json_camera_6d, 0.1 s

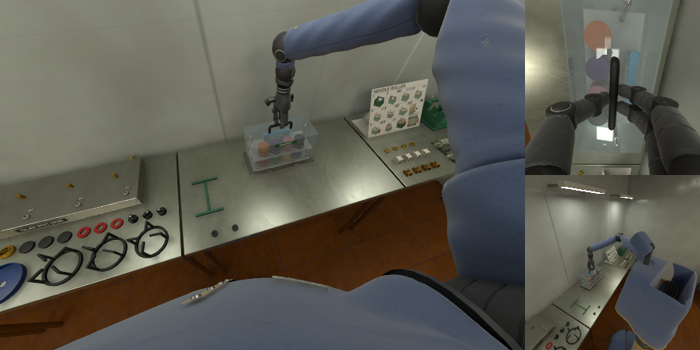R 92 -262 956, 1 55 83, -29 -79 53, 7, tips 0 -14 176, 15 15 178, -15 16 178. Base. Head -2 54. Camera 885, 0 -58 -81
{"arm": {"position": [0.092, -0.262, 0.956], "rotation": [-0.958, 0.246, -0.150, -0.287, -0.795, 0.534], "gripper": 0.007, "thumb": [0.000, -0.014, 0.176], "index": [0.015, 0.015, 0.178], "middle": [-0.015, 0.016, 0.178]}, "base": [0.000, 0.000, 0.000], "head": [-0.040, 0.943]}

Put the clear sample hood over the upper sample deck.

{"arm": {"position": [0.093, -0.259, 0.962], "rotation": [-0.958, 0.246, -0.150, -0.288, -0.795, 0.534], "gripper": 0.000, "thumb": [0.000, 0.013, 0.160], "index": [0.015, -0.010, 0.166], "middle": [-0.015, -0.009, 0.166]}, "base": [0.000, 0.000, 0.000], "head": [-0.042, 0.943]}
